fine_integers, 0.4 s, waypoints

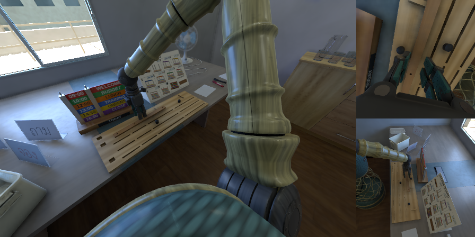R 674 -181 76, 1 -3 -100, -99 -12 0, 36. Camera 116 -49 545, 58 -43 -69, -59 -81 0
67419,-18098,7624,23374,-20714,363,3600

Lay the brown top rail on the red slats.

67495,-18125,4125,23374,-20715,365,3599
